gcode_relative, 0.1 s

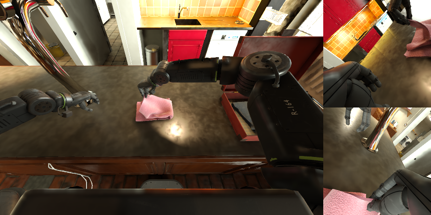R 542 93 131, 2 4 -100, 49 87 5, 0, tips 14 32 106, 18 43 106, 4 41 105, -11 38 102, -23 40 92. L 468 343 133, 16 -7 -98, -90 41 -17, 32, tips 13 -17 105, 17 -62 105, 3 -62 105, -10 -62 102, -23 -64 92. Base. Head 0 52. Camera 129 2 555, 61 0 -79, 0 -100 0

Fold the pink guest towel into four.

T1 G91 G1 X1.7 Y8.8 Z-6.5 A-0.9 B0.2 C0.7 S0.0
T2 G91 G1 X0.0 Y0.0 Z0.0 A0.0 B0.0 C0.0 S32.3
